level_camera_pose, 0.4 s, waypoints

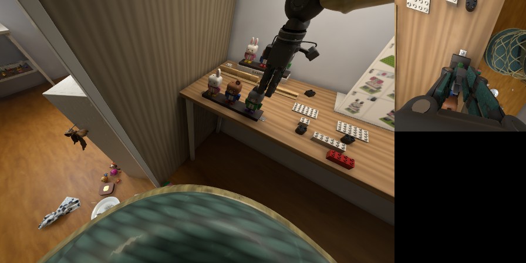R 253 265 426, 0 100 0, -63 0 -78, 22. Base. Head 15 50. Camera 1158, 0 77 64, 100 0 0
R563566356500600500437500422022 B500500500 E500500

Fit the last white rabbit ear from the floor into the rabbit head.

R561556354501600500438500422034 E504500
